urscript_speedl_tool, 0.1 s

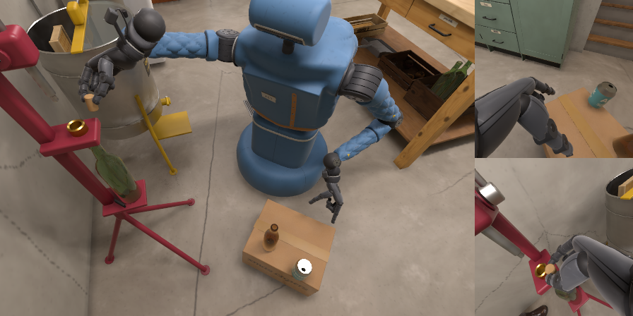R -353 390 467, -24 50 -83, -88 25 40, 6, tips 17 32 123, 25 63 124, 6 45 63, -14 43 56. L 362 993 438, -51 77 -39, -76 -19 62, 70, tips 17 13 122, 29 -104 124, 6 -44 75, -13 -40 66. Camera 1353, -1 81 59, 100 1 0

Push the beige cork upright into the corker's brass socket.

speedl(in_tool([0.089, 0.038, 0.114, 0.00, 0.00, 0.00]), a=5) # right
rq_move(255) # right
set_thumb([0.000, 0.000, 0.000]) # right
set_index([0.000, 0.000, 0.000]) # right
set_middle([0.000, 0.000, 0.000]) # right
set_ring([0.000, 0.000, 0.000]) # right
speedl(in_tool([0.000, 0.000, 0.000, 0.00, 0.00, 0.00]), a=5) # left
rq_move(68) # left
set_thumb([0.000, 0.000, 0.000]) # left
set_index([0.000, 0.000, 0.000]) # left
set_middle([0.000, 0.000, 0.000]) # left
set_ring([0.000, 0.000, 0.000]) # left
